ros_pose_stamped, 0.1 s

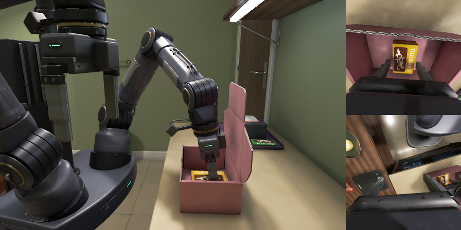R 320 -311 251, 0 0 -100, 0 100 0, 110. L 480 -37 38, 17 4 -99, -21 98 0, 70. Base. Camera 532 -602 341, -27 93 -24, 96 27 -1
right_pose: {position: {x: 0.3200, y: -0.3108, z: 0.2515}, orientation: {x: 0.000, y: -1.000, z: -0.001, w: 0.001}}
right_gripper: {position: 0.1100}
left_pose: {position: {x: 0.4801, y: -0.0372, z: 0.0380}, orientation: {x: -0.103, y: 0.991, z: 0.010, w: 0.085}}
left_gripper: {position: 0.0700}
base: {forward: 0.0000, left: 0.0000, turn_left: 0.000}

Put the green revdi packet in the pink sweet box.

right_pose: {position: {x: 0.3200, y: -0.3107, z: 0.2515}, orientation: {x: 0.000, y: -1.000, z: 0.000, w: 0.001}}
left_pose: {position: {x: 0.4782, y: -0.0374, z: 0.0572}, orientation: {x: -0.102, y: 0.991, z: 0.009, w: 0.085}}
base: {forward: 0.0001, left: -0.0001, turn_left: 0.000}
